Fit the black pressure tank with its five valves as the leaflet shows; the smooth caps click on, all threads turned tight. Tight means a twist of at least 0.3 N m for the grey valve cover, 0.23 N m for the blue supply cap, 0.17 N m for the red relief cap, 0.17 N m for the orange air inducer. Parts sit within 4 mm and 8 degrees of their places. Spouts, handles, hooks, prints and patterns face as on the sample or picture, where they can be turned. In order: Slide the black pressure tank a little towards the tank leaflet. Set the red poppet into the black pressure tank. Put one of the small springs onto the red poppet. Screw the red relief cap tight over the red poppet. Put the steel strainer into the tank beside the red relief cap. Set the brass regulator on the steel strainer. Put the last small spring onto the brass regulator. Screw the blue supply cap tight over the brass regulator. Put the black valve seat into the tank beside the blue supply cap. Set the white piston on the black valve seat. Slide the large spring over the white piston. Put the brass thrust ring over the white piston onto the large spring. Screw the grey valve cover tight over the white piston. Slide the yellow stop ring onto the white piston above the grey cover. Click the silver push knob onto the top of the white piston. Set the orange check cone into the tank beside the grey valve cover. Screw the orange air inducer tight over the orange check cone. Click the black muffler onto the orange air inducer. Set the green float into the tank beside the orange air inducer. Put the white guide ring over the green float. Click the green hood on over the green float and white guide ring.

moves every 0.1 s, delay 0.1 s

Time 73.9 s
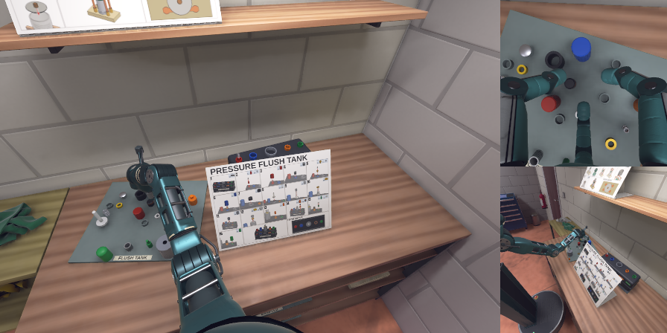C544 R407655386472586543591538483050t500467653i529517653m471517653e469624301

R480521471479508515500
R486514480485506511500
R491509488490503506500
R496510494495501503500
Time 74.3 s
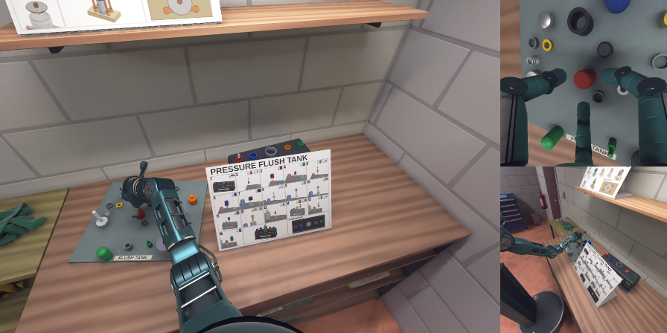C544 R399662376460588524581547464050t500467653i529517653m471517653e469626298

R499511498
R501509500
hold
hold
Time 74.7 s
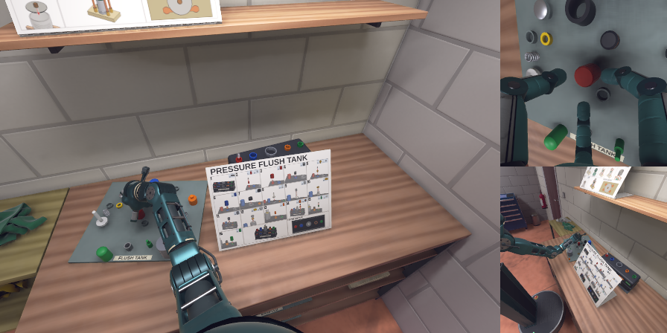C544 R398667374458588520579547461050t500467653i529517653m471517653e469626298

hold
hold
R492506504
R484513507
R484516507
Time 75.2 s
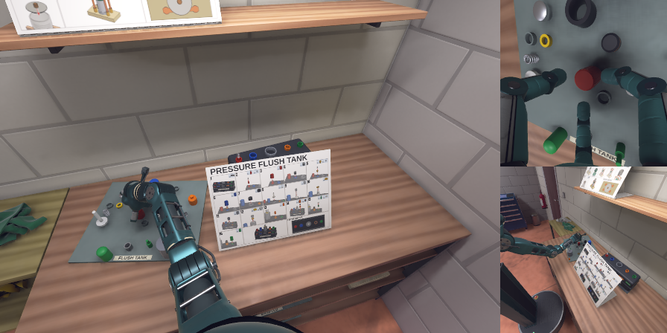C544 R396668375458588521579547461050t500467653i529517653m471517653e468625299

R490515505
R496509502
R499503501
R500500500
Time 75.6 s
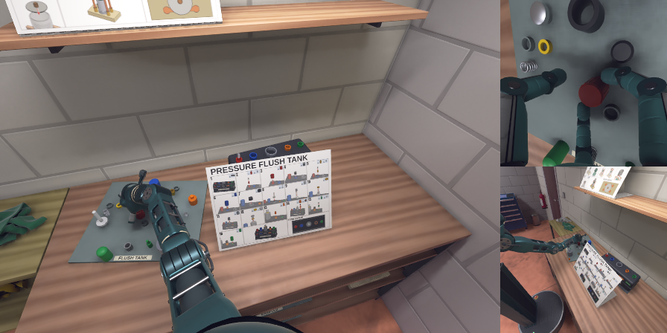C544 R392673377458588521579547461050t500467653i529517653m471517653e465620302

hold
Rt500503500i497498500m503498500
Rt500509500i492495500m508495500
R500500500500501500500t500507500i494497500m506497500
Rt500505499i494497498m506496498
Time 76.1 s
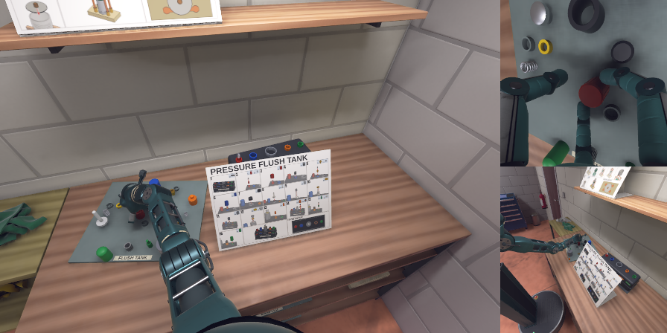C544 R392673377458588521579547461043t500471653i526515653m474515653e465619303

Rt500507497i490494496m510494496
Rt500508497i488493495m512493495
hold
Ri490494496
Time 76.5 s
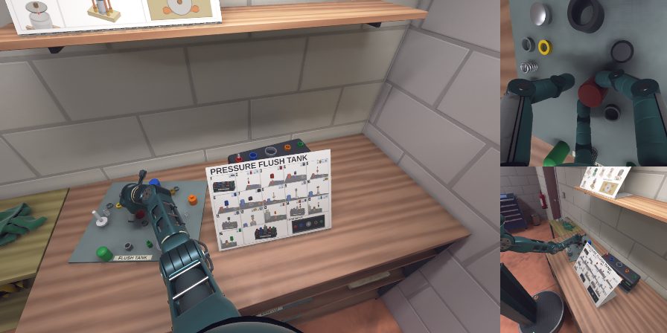C544 R392673377458588521579547460030t500480650i522513652m478513652e464620303

R501498500
R502488501
R505477503
R515468509500501500500
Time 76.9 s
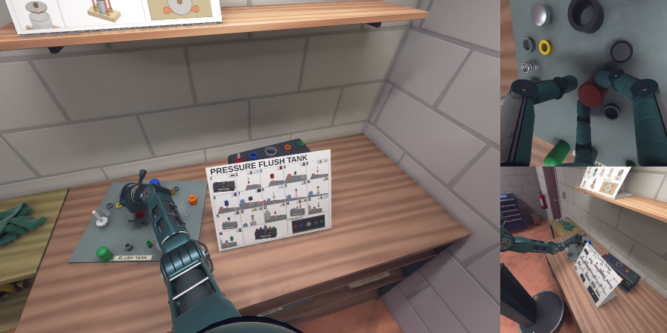C544 R392671377458588521579547460029t500483650i522512652m478513652e465620302

R526463515500502500500
R534463520500504500500
R537467523500505500500
R539471523500505500500
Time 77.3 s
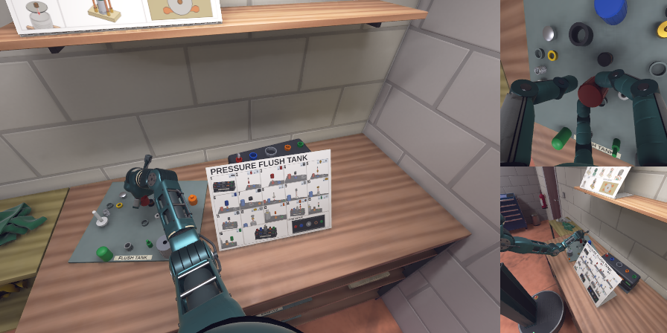C544 R404655384459588523577547457029t500483650i522512652m478513652e471621305

R541472523500504500500
R542474523500505499500
R543474522500505499500
R544475521500505500500
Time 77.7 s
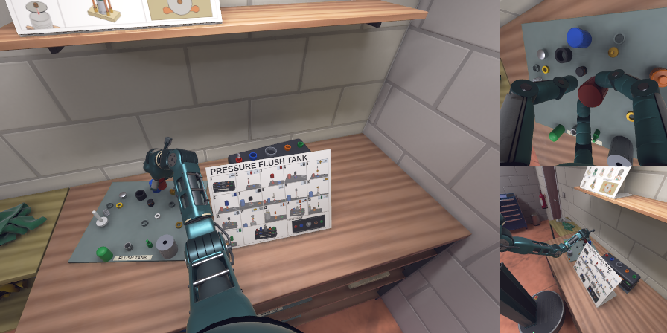C544 R419645392460588526574547453029t500483650i522512652m478513652e477619309

R545476521500505500500
R546478520500505500500
R546478519500505500500
R547480518500506500500
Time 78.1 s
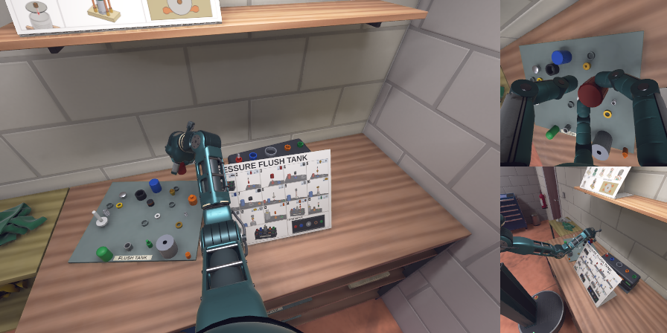C544 R438635401462588529571547447029t500483650i522512652m478513652e485615314

R548481517500506500500
R549483516500505500500
R550483516500505500500
R550485514500506499500
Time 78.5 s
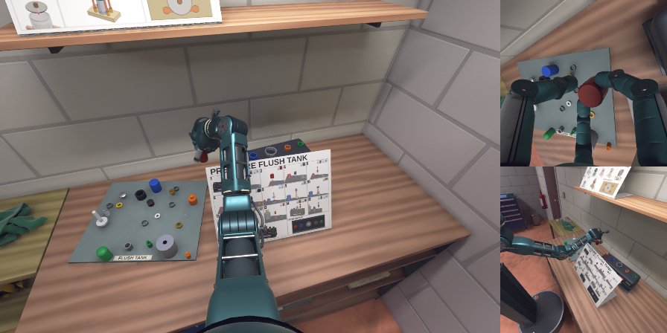C544 R459627408465588532566547442029t500483650i522512652m478513652e494610319

R550486513500506499500
R550489512500506500500
R548494511500505500500
R537502508500504500500
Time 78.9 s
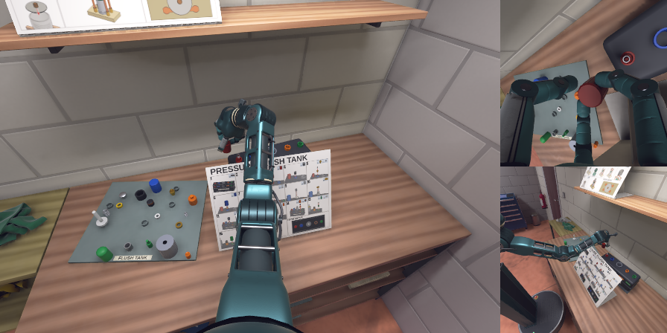C544 R483621414468588535560547436029t500483650i522512652m478513652e507603323

R523507505
R510507503
hold
R500500500
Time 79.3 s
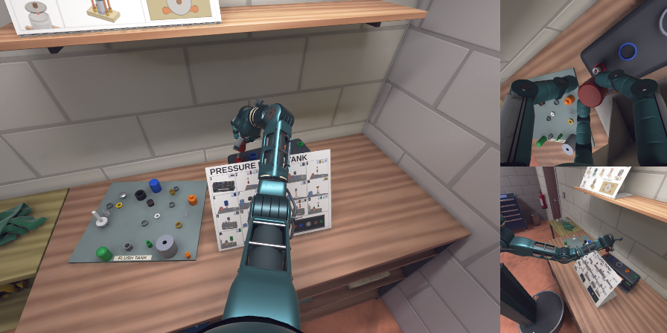C544 R491623416469588535559547434028t500483650i522512652m478513652e510602323

hold
hold
R500505500e499506500
R500512500e499513500
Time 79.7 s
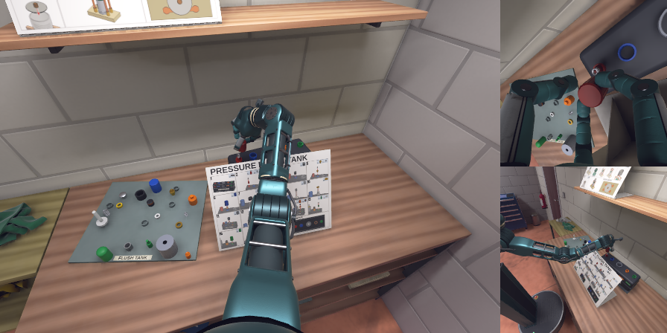C544 R491623416469588535559547434028t500483650i522512652m478513652e510602323

R499517500e499517500
R500514500e499514500
R500508500e499508500
hold
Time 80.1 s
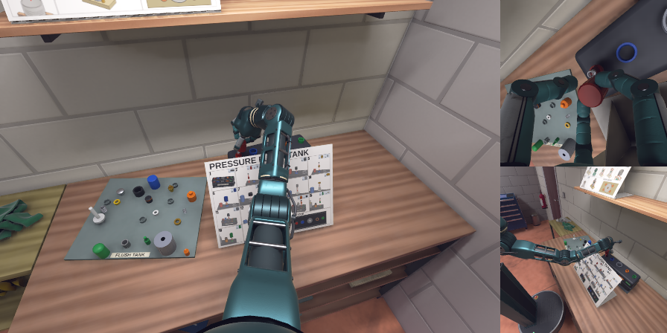C544 R491623416469588535559547434028t500483650i522512652m478513652e510602323

hold
hold
R500500500
hold
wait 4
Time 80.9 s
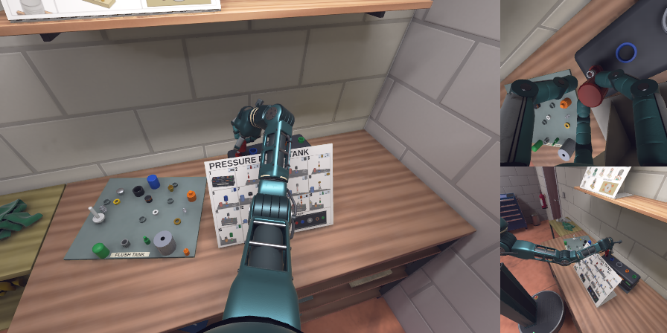C544 R491623416469588535559547434028t500483650i522512652m478513652e510602323

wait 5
R495503506
R490506511
R489508511
R493510508500501500500
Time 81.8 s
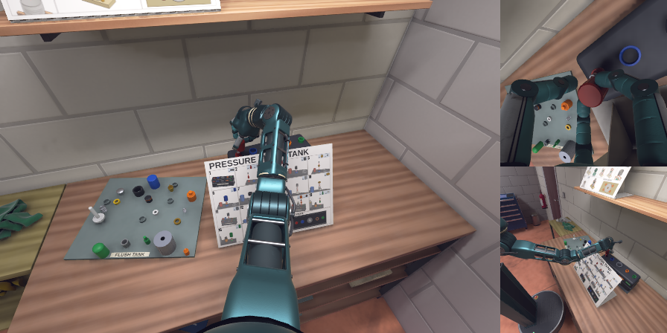C544 R489624419469588535559547434028t500483650i522512652m478513652e509600324

R497514504
R500516501
R501517500
R500517499
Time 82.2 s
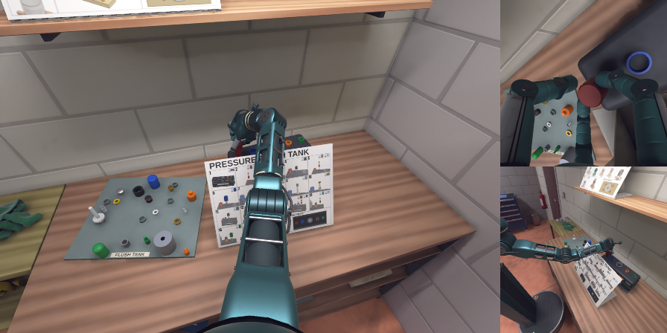C544 R488630421469588535558547434028t500483650i522512652m478513652e508600324

R500510500
hold
hold
R500503500
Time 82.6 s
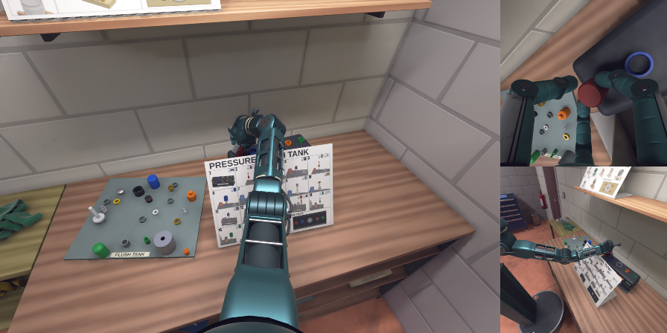C544 R488634421469588536558547434028t500483650i522512652m478513652e508601324

hold
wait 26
R500500501
hold
hold
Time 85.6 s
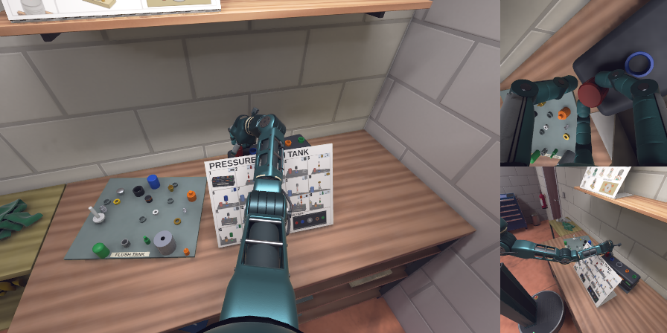C544 R488633421469588535558547434028t500483650i522512652m478513652e508601324

R500501500
hold
R500500501
hold
hold
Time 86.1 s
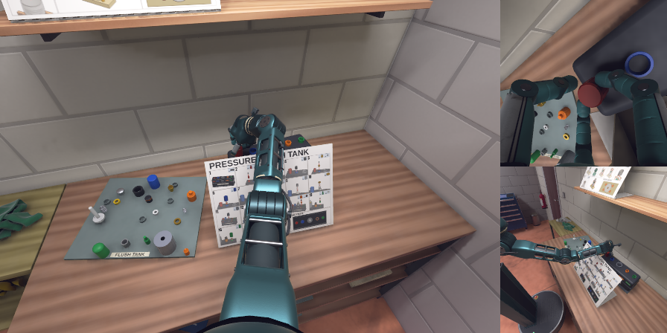C544 R488633421469588535558547434028t500483650i522512652m478513652e508601324

hold
R500502500t500499500i491495496m510494496
Rt500495501i495497498m505497498
R500503500t500490503i502501500m499501500
R500503500499501499500t500488502i505503500m496502500
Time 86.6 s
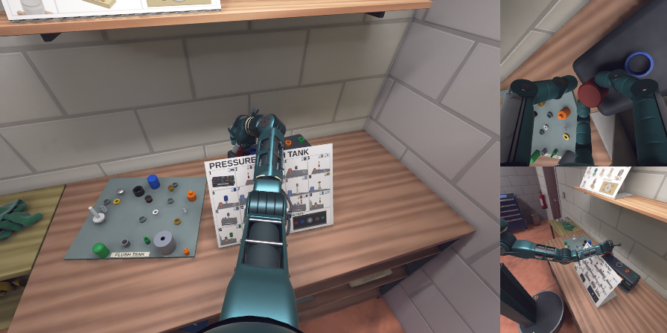C544 R488633421469588536558547434030t500481650i522513652m478513652e508601324

R501504498495500496500t500492502m496503501
R502504498491500493500i504502501
R502502498490499491500m498501500
R502502497490499491500i500500501
